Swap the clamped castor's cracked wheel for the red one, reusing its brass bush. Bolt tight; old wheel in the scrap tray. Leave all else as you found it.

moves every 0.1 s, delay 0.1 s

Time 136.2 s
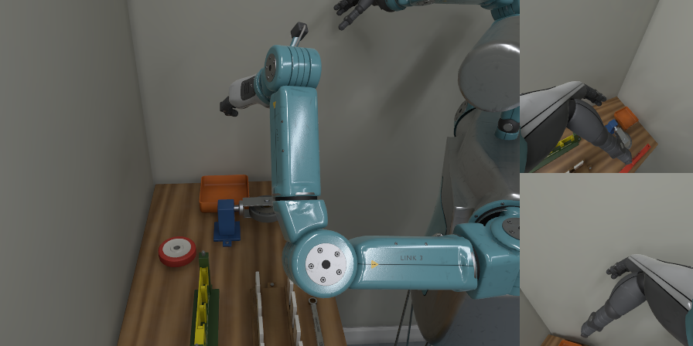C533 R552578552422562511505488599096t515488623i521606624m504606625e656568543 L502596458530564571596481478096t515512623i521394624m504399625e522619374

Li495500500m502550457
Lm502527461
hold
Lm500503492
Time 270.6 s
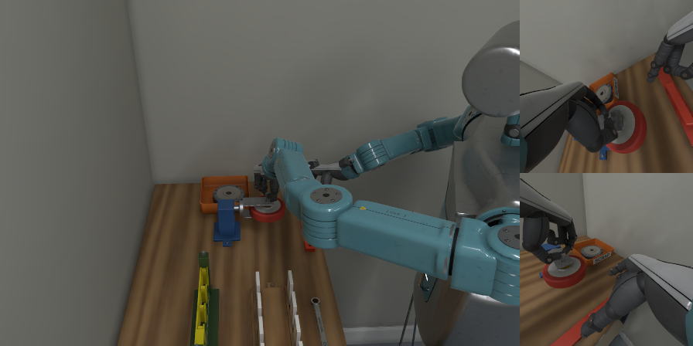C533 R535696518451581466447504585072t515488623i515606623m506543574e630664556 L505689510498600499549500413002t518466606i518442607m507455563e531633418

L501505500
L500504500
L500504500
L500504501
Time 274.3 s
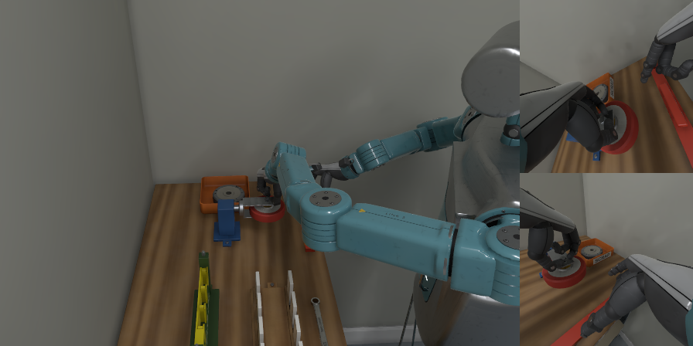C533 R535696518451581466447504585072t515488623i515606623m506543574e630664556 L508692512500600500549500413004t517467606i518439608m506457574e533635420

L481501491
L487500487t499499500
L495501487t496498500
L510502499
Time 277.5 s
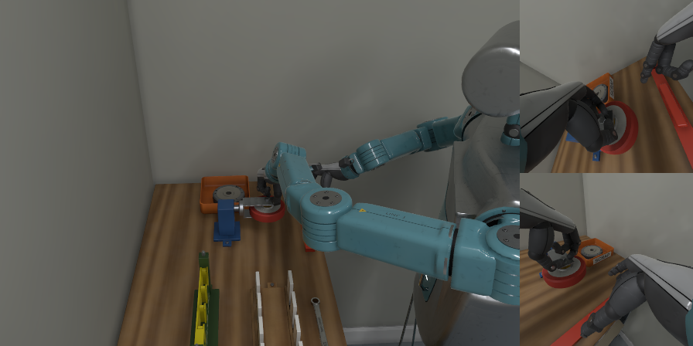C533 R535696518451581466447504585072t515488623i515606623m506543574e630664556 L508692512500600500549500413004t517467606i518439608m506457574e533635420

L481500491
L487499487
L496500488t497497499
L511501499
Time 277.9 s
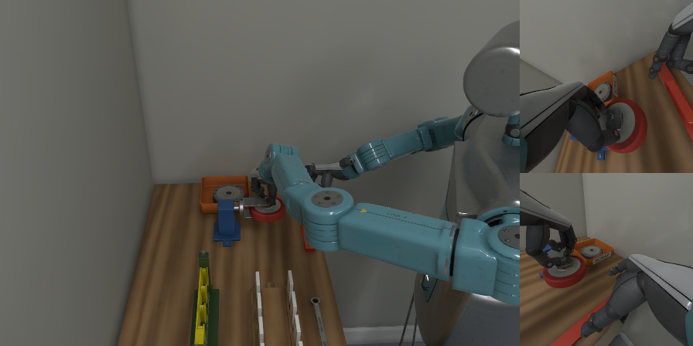C533 R535696518451581466447504585072t515488623i515606623m506543574e630664556 L503692509500600500549500413005t518468607i518439608m506457574e530635416

L519500509
L514500513t500501500
L501500511t500501500
L486500501
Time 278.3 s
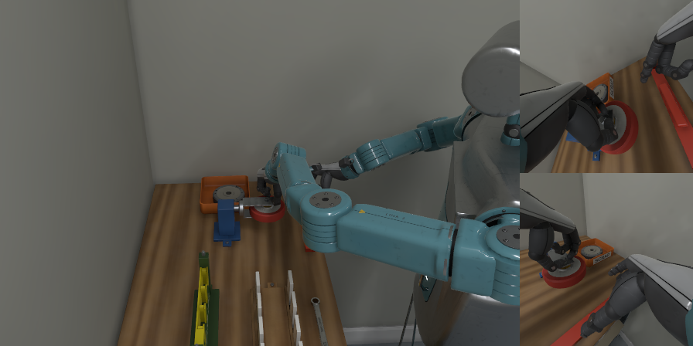C533 R535696518451581466447504585072t515488623i515606623m506543574e630664556 L508692512500600500549500413004t518467606i518439608m506457574e533635420

L481500492
L484500491t499499500
Lt496498499
Lt497497499
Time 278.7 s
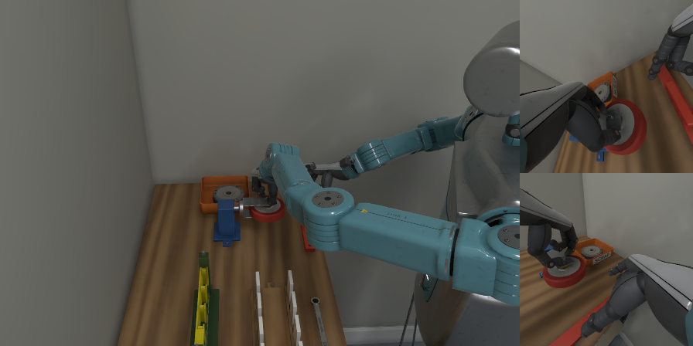C533 R535695518451581466447504585072t515488623i515606623m506543574e630664556 L503691510500600500549500413006t519469607i518439608m506457574e532635419

hold
Lt500499500
hold
L501500498t501500500
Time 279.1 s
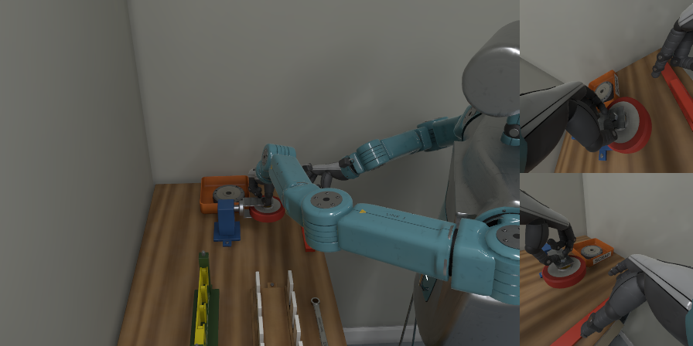C533 R535696518451581466447504585072t515488623i515606623m506543574e630664556 L502692510500600500549500413004t517466606i518439608m506457574e532635419

L503500494
L508500494e494496491
L516500502e498495499
L517500510
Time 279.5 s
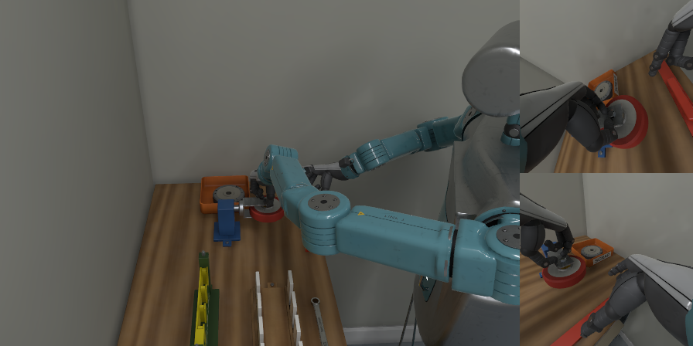C533 R535696518451581466447504585072t515488623i515606623m506543574e630664556 L504692508499600500549500413004t517466606i518439608m506457574e530634416

L511501513
L496500508
L484501498
L482501490
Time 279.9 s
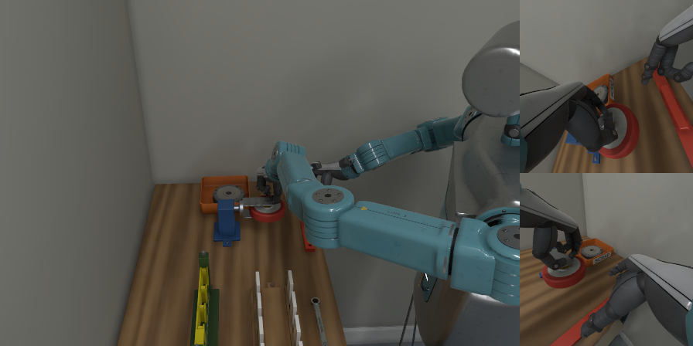C533 R535696518451581466447504585072t515488623i515606623m506543574e630664556 L507692512500600500549500413004t518467607i518439608m506457574e533635420

L488501485
L497501488t495498499
L513501501
L518500511
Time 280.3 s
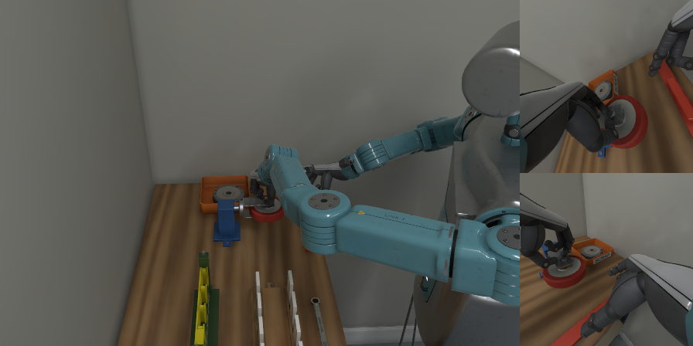C533 R534696518452581466447504585072t515488623i515606623m506543574e630664556 L504692508500600500550500413004t517467606i518439608m506457574e530635416

L512500514i500501500
L497500508
L484500497t501500500
L482500490
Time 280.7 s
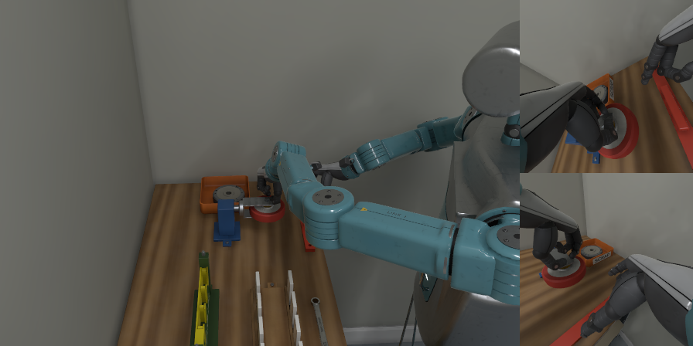C533 R535696518451581466447504585072t515488623i515606623m506543574e630664556 L507692512500600500549500413004t518467606i518439608m506457574e533635420

L487501486t498499500
L497501489t495498499
L514501501e498496498
L519500510
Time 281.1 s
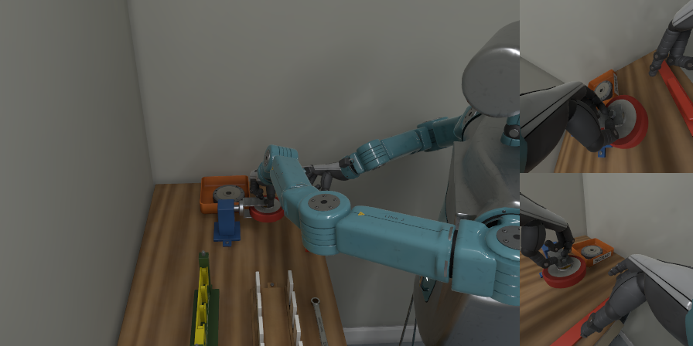C533 R534696518452581466447504585072t515488623i515606623m506543574e630664556 L504692508500600500550500413004t518467606i518439608m506457574e530635416

L511500514
L496500508
L484500497t501500500
L482500489
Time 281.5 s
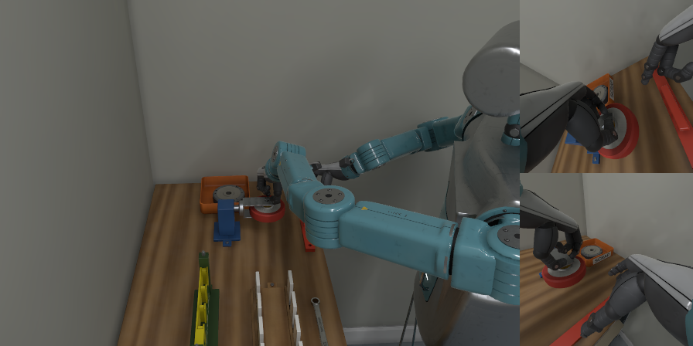C533 R535696518451581466447504585072t515488623i515606623m506543574e630664556 L507692512500600500549500413005t518467606i518439608m506457574e533635420

L487501486t498499500
L498501490t495497499
L515501502
L519499510t499500500
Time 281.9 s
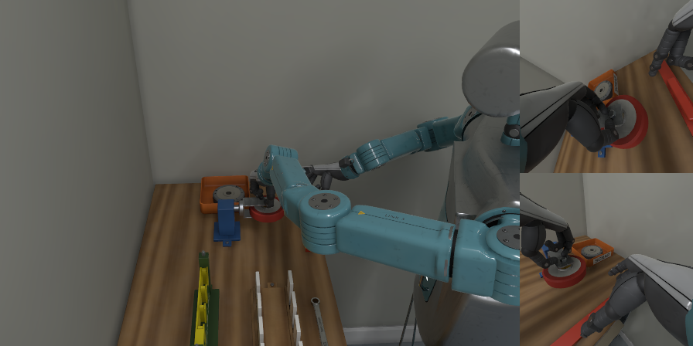C533 R534696518452581466447504585072t515488623i515606623m506543574e630664556 L504692508500600500550500413004t517467607i518439608m506457574e530635416

L510500513t501500500
L495500508
L484500498
L482500490
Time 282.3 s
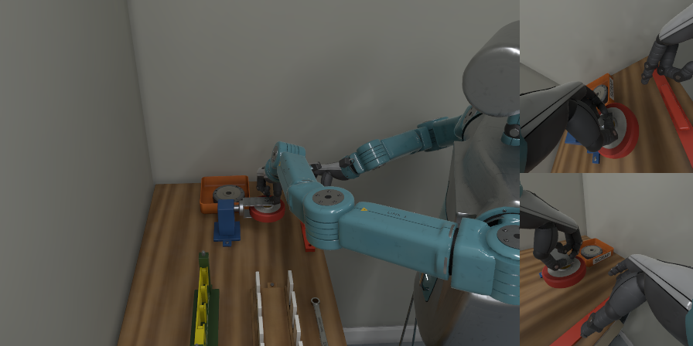C533 R535696518451581466447504585072t515488623i515606623m506543574e630664556 L507692512500600500549500413005t519467607i518439608m506457574e533635420

L488500485
L498501488t495498499e491496488
L514501501
L518499511
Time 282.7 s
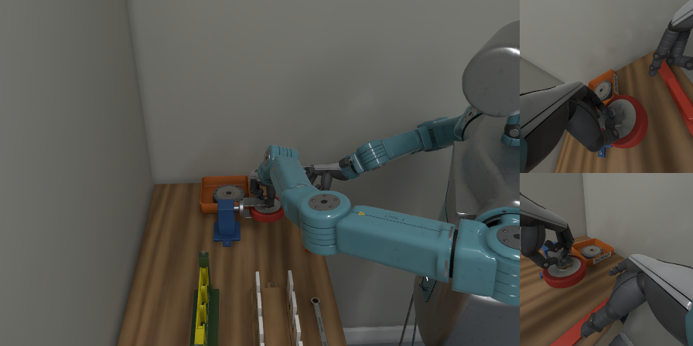C533 R534696518452581466447504585072t515488623i515606623m506543574e630664556 L504692508500600500550500413004t518467607i518439608m506457574e530634416

L511500514
L497500508
L488501500
L487500495
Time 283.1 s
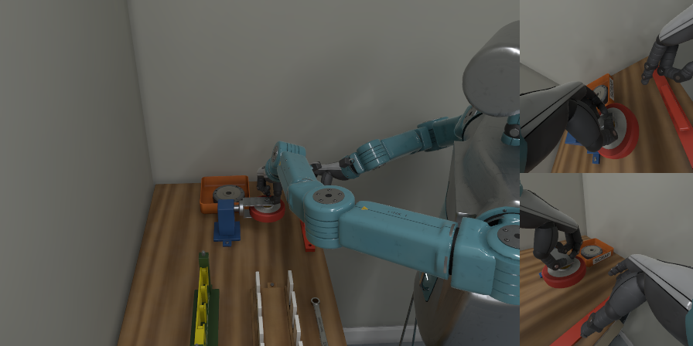C533 R535696518451581466447504585072t515488623i515606623m506543574e630664556 L507692512500600500549500413004t518467606i518439608m506457574e533635420

L490500494t499499500
L492501496t497499499
Lt496498499
Lt496497498
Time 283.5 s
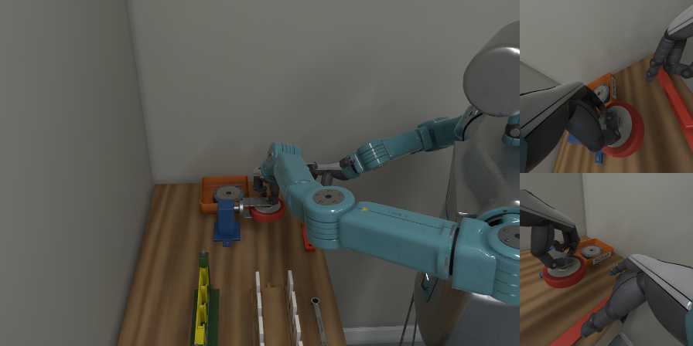C533 R535696518451581466447504585072t515488623i515606623m506543574e630664556 L505692511500600500549500413007t520469607i518439608m506457574e533635420

Lt495496498
hold
Lt496495498
hold
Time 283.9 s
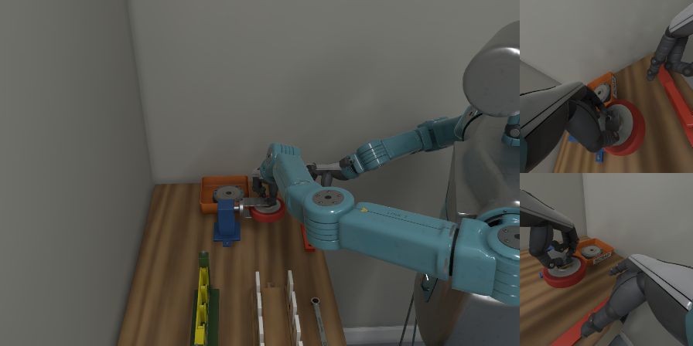C533 R535695518451581466447504585072t515488623i515606623m506543574e630664556 L505692511500600500549500413007t517469607i518439608m506457574e532635419

Lt499494498
hold
Lt501494497
Lt501493497
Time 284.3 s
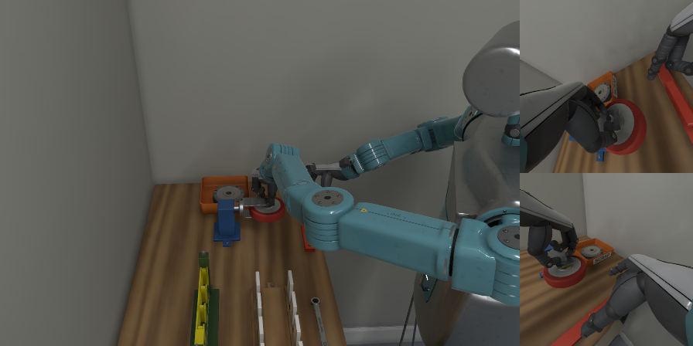C533 R535695518451581466447504585072t515488623i515606623m506543574e630664556 L504692510500600500549500413006t516469607i518439608m506457574e532635419

Lt502493497
hold
Lt502492497
Lt502492496
Lt502492496
Lt503491496
hold
hold
Lt502492497
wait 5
Lt503492497
L500499502
L501498500
L502494499
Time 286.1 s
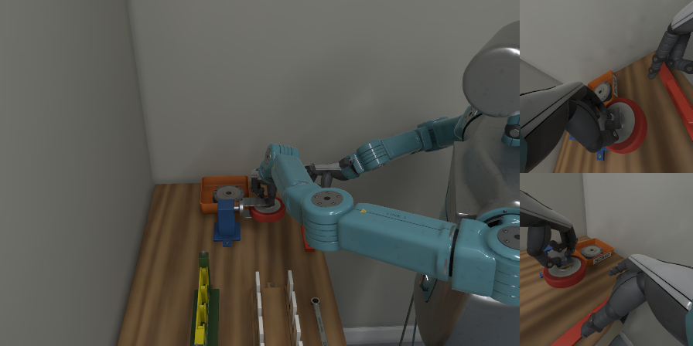C533 R535696518451581466447504585072t515488623i515606623m506543574e630664556 L504692510500600500549500413005t518468607i518439608m506457574e532635418

L503488500
L503484502t501495497
L502485502t499501500
L502487501t498505502
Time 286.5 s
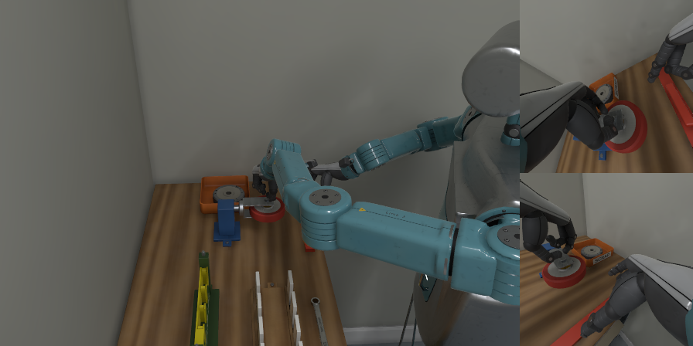C533 R535696518451581466447504585072t515488623i515606623m506543574e631664556 L505687510500600500549500413000t520461604i518439608m506457574e531632418

hold
L500498500
hold
hold
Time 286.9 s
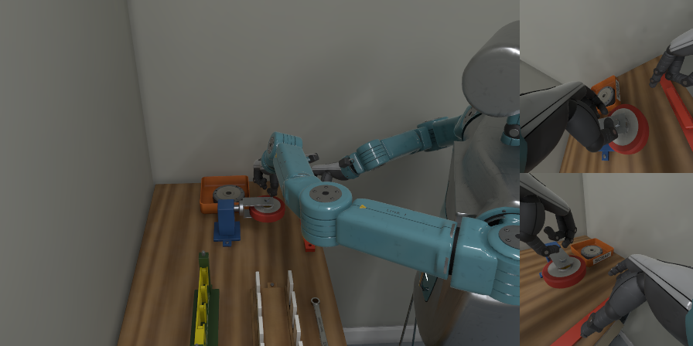C533 R535696518451581466447504585072t515488623i515606623m506543574e630664556 L505685510500600500549500413003t518466606i518439608m506457574e531631418

hold
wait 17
R500500491502497499500t500505501i500495501 L493494494
R500501481504493498500t500511502i500487502 L484490487
R500501470505489496500t500515501i500483498 L474491480
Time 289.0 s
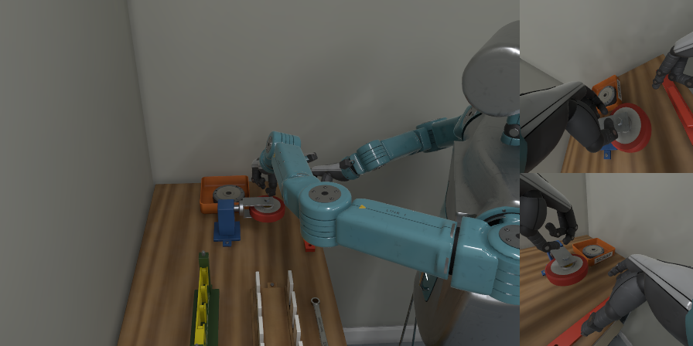C533 R535696515454582466443502582064t516493624i515600625m506543574e628666555 L502682508500600500549500413004t518466606i518439608m506457574e529630415

R501501462506486495500t500513497i500486493 L467496475e490496485
R501501456507485496500t500510493i500488486 L464502473
R502501454507485496500t500510486i501489486 L462506472
R503500453507485496500t500510485i501490490e470512482 L462509473
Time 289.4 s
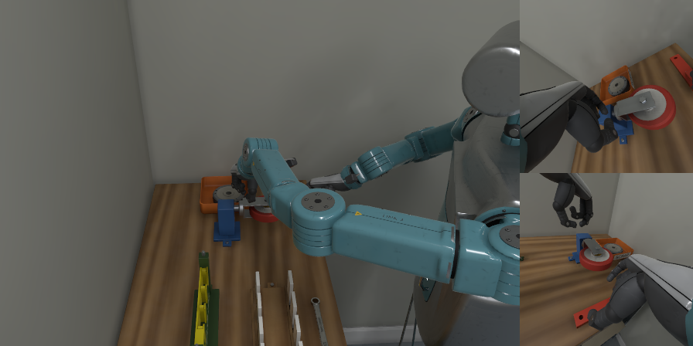C533 R536697497467588466427499569037t516510618i516579612m506543574e618672549 L487683497500600500549500413004t518466606i518439608m506457574e526631408

R503500453506486496500t500511489i501490496e469510480 L463508474
R502501453505487497500t501512495i501494499e469511476 L468506478
R503501453505487497500t501510498i501495500e470510474 L474504483
R503500454506487497500 L482502489
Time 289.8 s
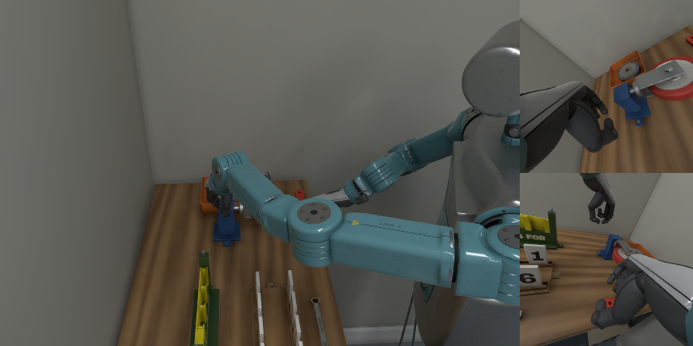C533 R538697476478592469415498552018t517523607i517570608m506543574e605676539 L473685487500600500549500413004t518466606i518439608m506457574e525633407

R503500454506487498500t500497499i500498499m500500499 L489500494
R503501453505487498500i500498500m500501500 L495500497
R503502453505486498500t500501500i500497500m500500501
R502503453506486498500t500503500m500500501e473499468 L499500500
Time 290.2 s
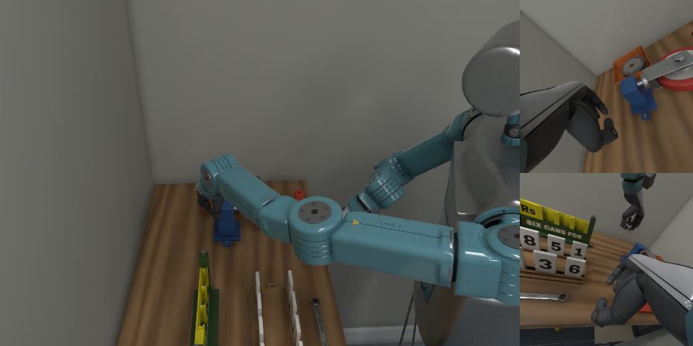C533 R539698456487596473406497534018t517522606i517567608m506544574e593679525 L470685485500600500549500413004t518466606i518439608m506457574e526633408

R501503453506486499500t500504500i500499500e474497468
R501504453506485500500t500500499i500499500e477496467
R501505454507484500500t500502499i500497499m500500498
R499507458507484500500t500501500i500499500m500500499
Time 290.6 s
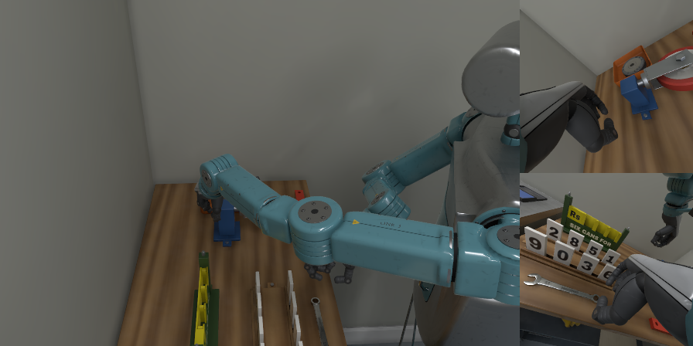C533 R540699437493598481401495512014t517526606i517565608m506543574e583677511 L470685485500600500549500413004t518466606i518439608m506457574e526633408

R498508464507484500500i500498499
R497509473507485500500t501501501i500501501m500500501
R496509481506488501500i500501500
R496511490503493501500
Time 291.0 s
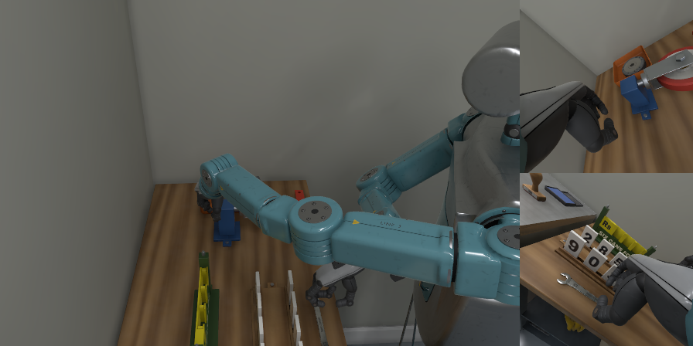C533 R539703425496599491401495490012t517527606i518565608m506543574e578675502 L470685485500600500549500413004t518466606i518439608m506457574e526633408

R495512496
R496513500
R496511501e500500502
R497507500500500500500
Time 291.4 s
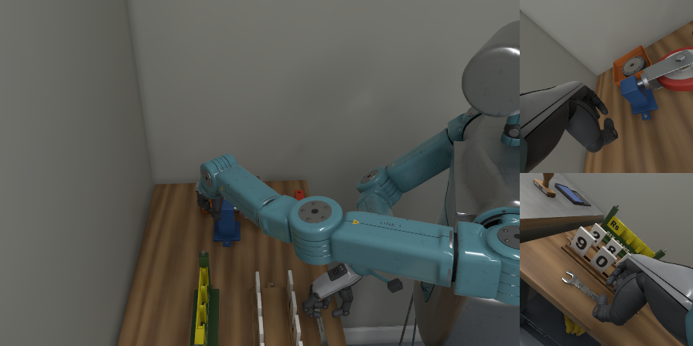C533 R537708424495600491401494488012t518528607i518566607m506543574e579675502 L470685485500600500549500413004t518466606i518439608m506457574e526633408

hold
hold
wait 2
R499511500500499500500i500501500
R497521500500498500500
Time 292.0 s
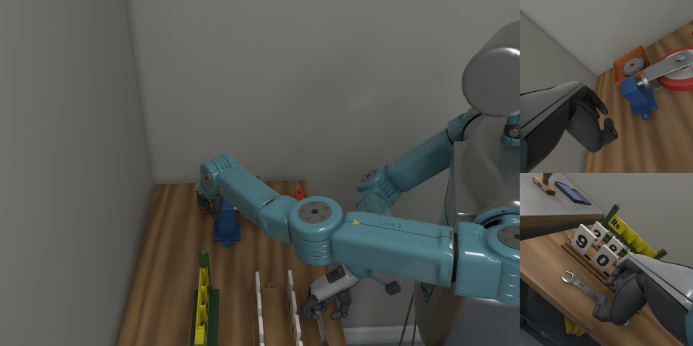C533 R536709423495600491401494488012t518528607i518566607m506543574e579676502 L470685485500600500549500413004t518466606i518439608m506457574e526633408

R497521500
R498515500500499500500
R500511500
R500509500
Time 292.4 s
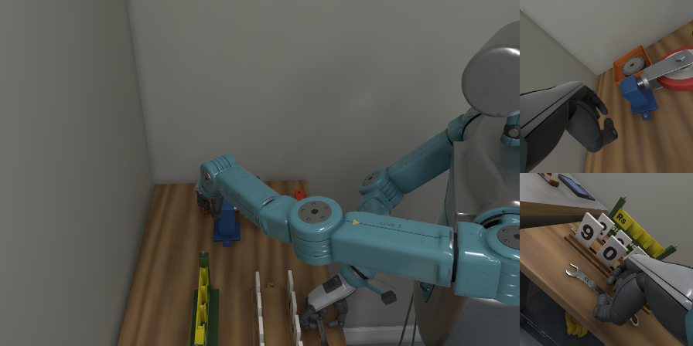C533 R535717423496600492401495486012t518528607i518567607m506543574e581678502 L470685485500600500549500413004t518466606i518439608m506457574e526633408

R500505500
hold
L500500500
hold
Rt500503500i500498500
Rt500505500i500495500
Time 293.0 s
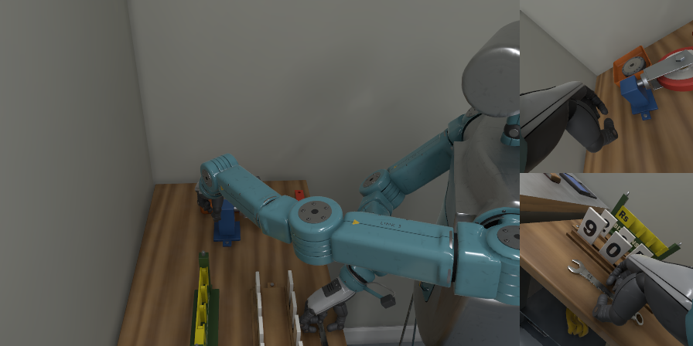C533 R536719423496600492401495485012t518528606i518566607m506543574e581678502 L470685485500600500549500413004t518466606i518439608m506457574e526633408

hold
Ri501495500
Ri501495500
Rt500501500i501495500
